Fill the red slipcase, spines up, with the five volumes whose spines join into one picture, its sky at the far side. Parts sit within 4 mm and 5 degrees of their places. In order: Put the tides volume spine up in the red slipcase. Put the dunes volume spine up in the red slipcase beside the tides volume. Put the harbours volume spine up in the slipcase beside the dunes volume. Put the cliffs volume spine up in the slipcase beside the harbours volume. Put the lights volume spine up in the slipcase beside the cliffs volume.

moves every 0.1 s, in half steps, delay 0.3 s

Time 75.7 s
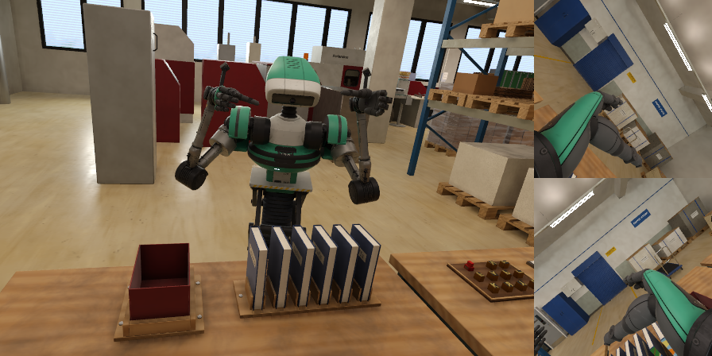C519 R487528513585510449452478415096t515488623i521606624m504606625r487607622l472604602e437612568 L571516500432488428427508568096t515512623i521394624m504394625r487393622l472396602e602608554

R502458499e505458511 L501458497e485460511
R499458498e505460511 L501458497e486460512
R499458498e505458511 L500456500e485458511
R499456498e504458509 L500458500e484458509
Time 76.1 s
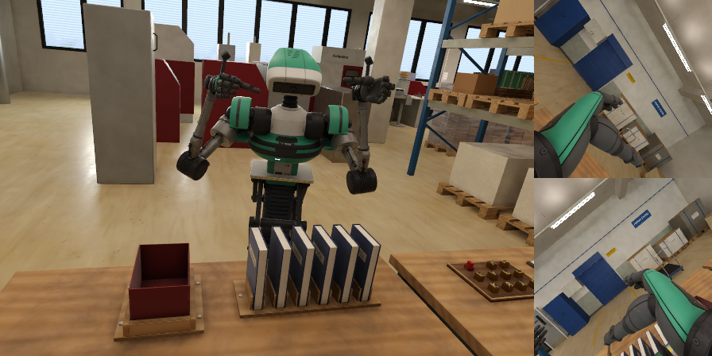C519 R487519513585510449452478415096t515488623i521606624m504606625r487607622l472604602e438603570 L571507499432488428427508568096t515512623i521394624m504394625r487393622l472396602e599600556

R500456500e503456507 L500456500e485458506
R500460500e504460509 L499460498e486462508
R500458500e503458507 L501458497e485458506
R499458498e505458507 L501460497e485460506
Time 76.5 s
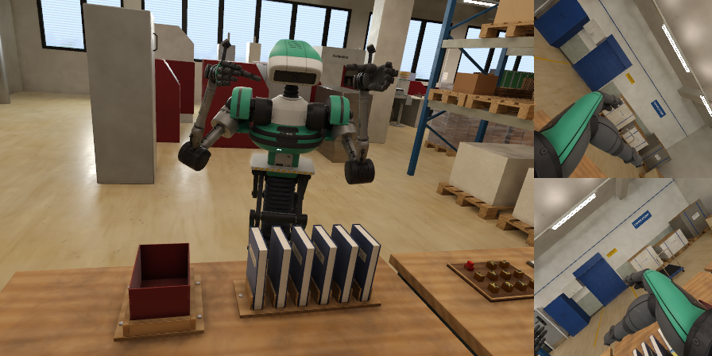C519 R487510513585510449452478415096t515488623i521606624m504606625r487607622l472604602e438594572 L570498499432488428427508568096t515512623i521394624m504394625r487393622l472396602e596591558

R499458498e504458505 L500460500e483460507
R500460500e505460507 L500460500e483460507
R500460500e504458505 L500458500e480458504
R500462500e504462505 L499462498502500499500e480460504
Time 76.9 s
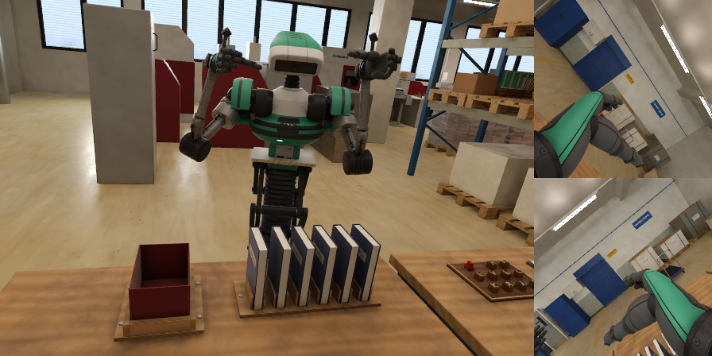C519 R487501512585510449452478415096t515488623i521606624m504606625r487607622l472604602e439585573 L571490499432488428427508568096t515512623i521394624m504394625r487393622l472396602e593583559

R501464497502500499500e504464505 L499466498e479464506
R501468497e506468510 L499470498e479468511
R500478500e505476511 L500476500e479478511
R501488502e503490507 L500488500e478488505
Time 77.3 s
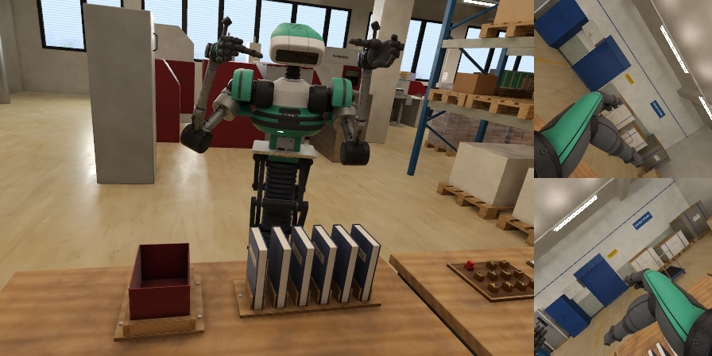C519 R487493512585510449452478415096t515488623i521606624m504606625r487607622l472604602e440577574 L570482499432489428427508568096t515512623i521394624m504394625r487393622l472396602e588575560

R500498500e502500499 Le483498501
hold
hold
hold
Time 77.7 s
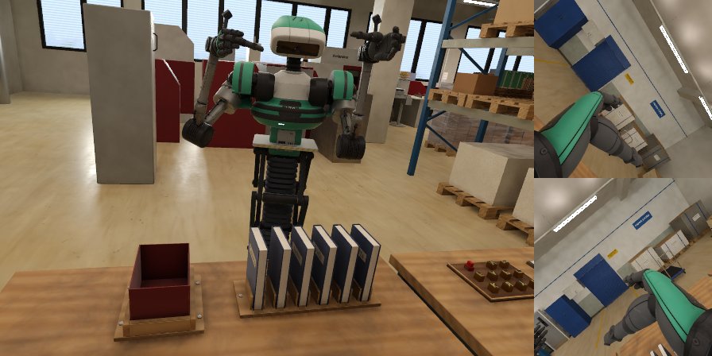C519 R487491512585510449452479415096t515488623i521606624m504606625r487607622l472604602e441574576 L570479499432489428427508568096t515512623i521394624m504394625r487393622l472396602e584572562

hold
B501498503
B502492512
B505484526
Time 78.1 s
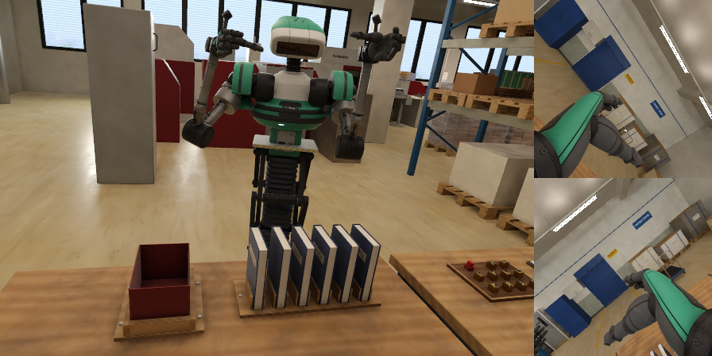C519 R487491512585510449452479415096t515488623i521606624m504606625r487607622l472604602e441574575 L570479498432489428427508568096t515512623i521394624m504394625r487393622l472396602e584572561

B508475541
B512468553
B514461563
B516457570
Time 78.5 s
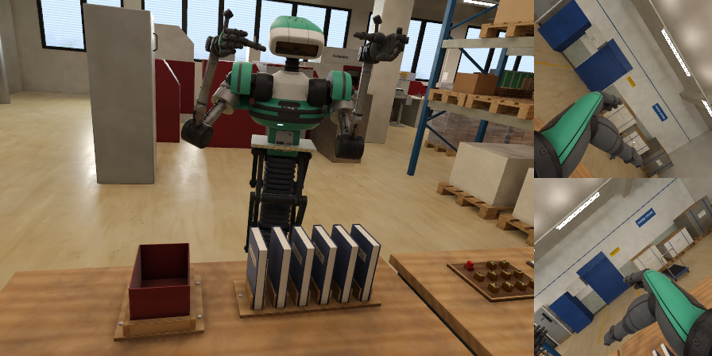C519 R490490508588510455457478412096t515488623i521606624m504606625r487607622l472604602e439574568 L574479500437488423423508563096t515512623i521394624m504394625r487393622l472396602e582572563

B518454576
B519453578
B518453578
L503500497 B517455575
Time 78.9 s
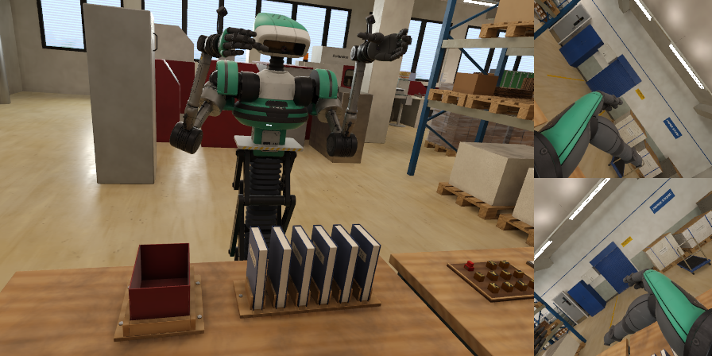C519 R495490496596510473475479406096t515488623i521606624m504606625r487607622l472604602e435574545 L579479504453489413412508546096t515512623i521394624m504394625r487393622l472396602e577572568

B516458570
B514463561
B511469551
B508477538
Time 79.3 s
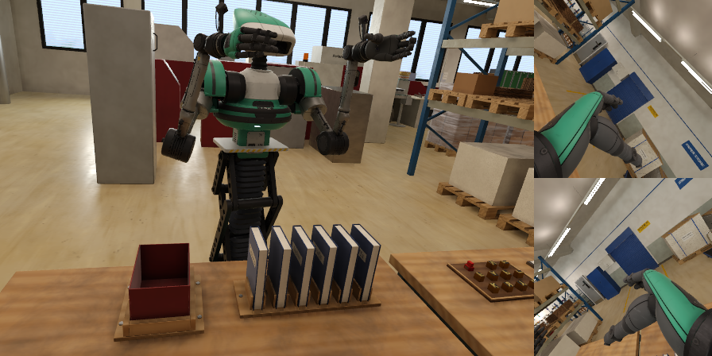C519 R506491482599510496499479402096t515488623i521606624m504606625r487607622l472604602e436574518 L586479511475489404403508524096t515512623i521394624m504394625r487393622l472396602e569572572

B505485525
hold
hold
hold
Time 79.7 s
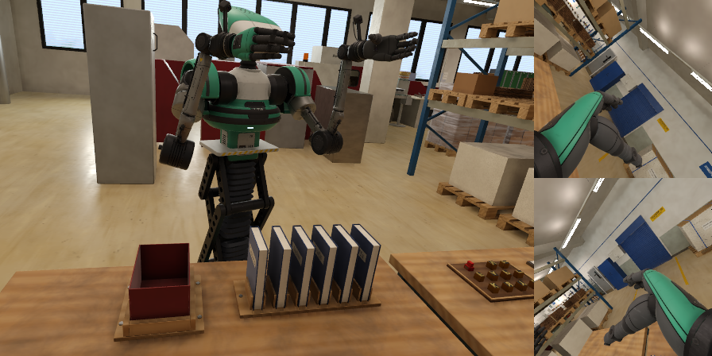C519 R512491477599510506508479403096t515488623i521606624m504606625r487607622l472604602e439574504 L589479513484489402401508515096t515512623i521394624m504394625r487393622l472396602e565572574

R513514505493498505500t500505501i500495501m500494500r500495500l500496502 B500499501
R522536500487494512500t500511501i500489501m500489500r500489500l500492504
R537570496479490522500t500511501i500487501m500488500r500488500l500493504
R552594500468486528500t500512500i500488500m500488500r500488500l500495502
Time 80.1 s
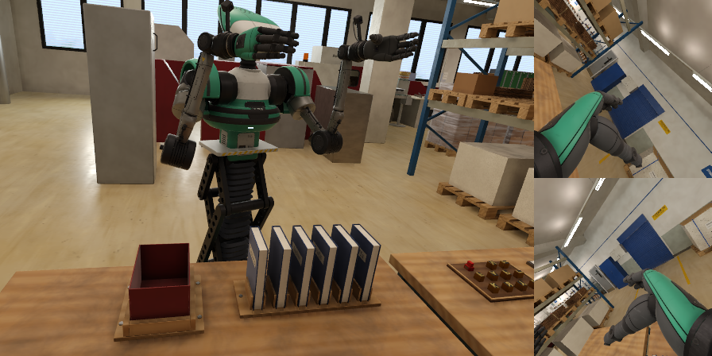C519 R514491479599511507509477403096t515489623i521604625m504605625r488605622l472603603e439574505 L590479515485488402401508514096t515512623i521394624m504394625r487393622l472396602e565572574

R565612510461484531500t500512500i500489500m500488500r500488500l501494503
R566618518457484533500t500512500i500489500m500488500r500488500l501492503
R563622522455486533500t500512500i500489500m500488500r500488500l500488502
R557624522455486532500t500501500i500500499m500499500r500494500l500489501
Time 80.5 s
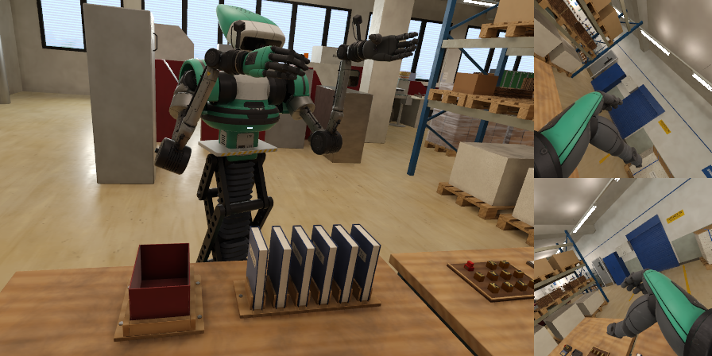C519 R523510479594531511523461411068t515505624i521587626m504588625r488589622l472594607e433580509 L589479514485489402401508514096t515512623i521394624m504394625r487393622l472396602e565572574

R551626524456486529500t500510499i500495499m500498499r500495500l500491500
R546628529455486527500t499500500i500497500m500497500r500498500l500500499
R544628534453488528500t500503500i500496500m500495500r500497500l500497500
R541628537450488527500t500501500i500498500m500496500
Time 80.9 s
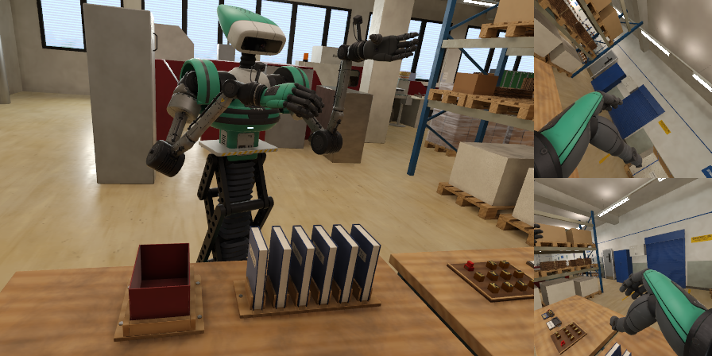C519 R537540484582557504545441433047t515517624i521578625m504580625r488577622l473579609e425584514 L589479514485489402401508514096t515512623i521394624m504394625r487393622l472396602e565572574

R540628540450488527500t501516497i500493499
R538630541450488527500t500501500i500499500
R534630542450486527500t501508499i500496500m500496500
R533632543449486528500t500494501i500503501m500499500
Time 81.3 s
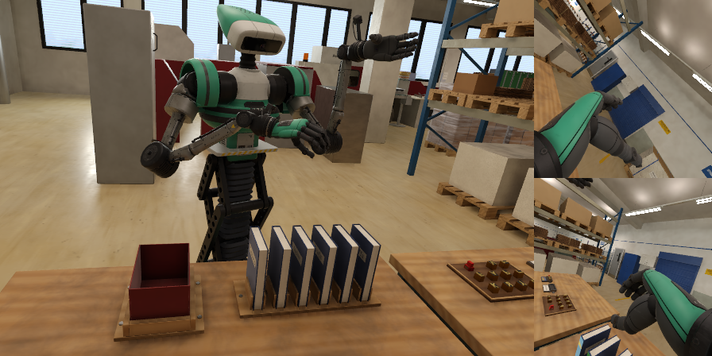C519 R545568490570571488562432461034t515525623i521572625m504575625r488575622l473577609e421587519 L589479514485489402401508514096t515512623i521394624m504394625r487393622l472396602e565572574

R532632541445488529500
R532632541444488532500m500502500
R533632538442488532500
R531630533441488535500
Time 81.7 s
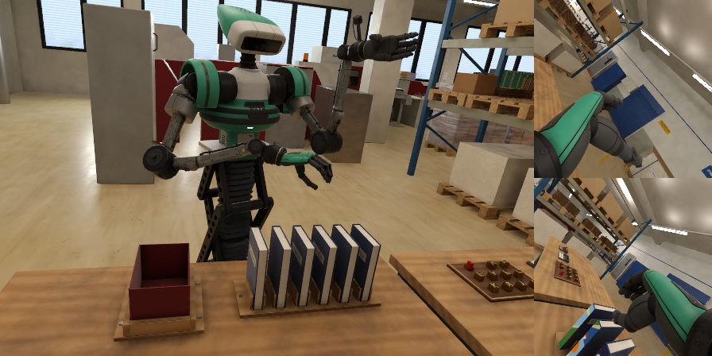C519 R551593497558575469576436488037t515522624i521574625m504574625r488575622l473577609e422591524 L589479514485489402401508514096t515512623i521394624m504394625r487393622l472396602e565572574

R530620525439490536500
R528608515439494536500
R525594503439496536500
R523578488440498538500
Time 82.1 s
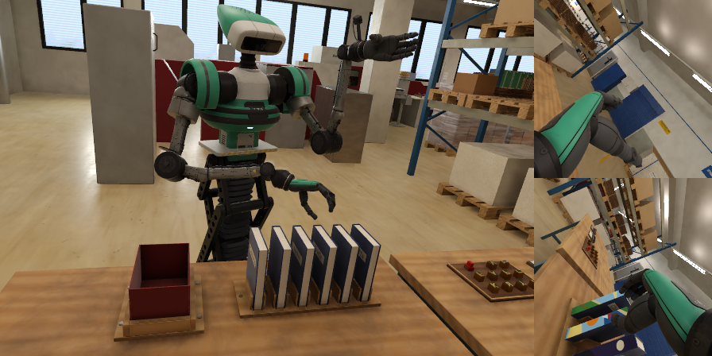C519 R557619503543569441589459518040t515520624i521575626m504575625r488575622l473577609e430596531 L589479514485489402401508514096t515512623i521394624m504394625r487393622l472396602e565572574

R521556472443502534500e557504513
R517538463447506530500e553500509
R513520462464506519500
R509510468482504509500
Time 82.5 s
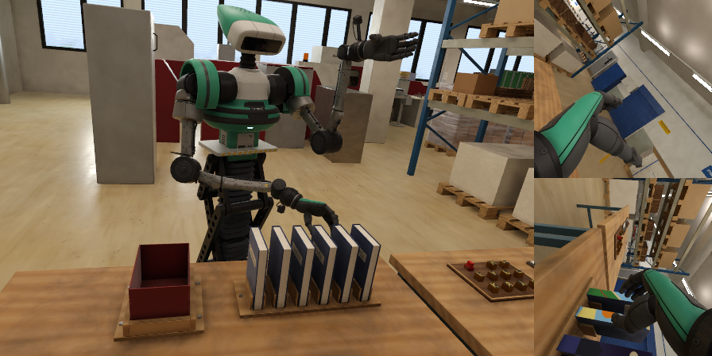C519 R561637499527544414596498529040t515520624i521575626m504575625r488575622l473577609e442599537 L589479514485489402401508514096t515512623i521394624m504394625r487393622l472396602e565572574

R502502480493502503500
hold
hold
hold
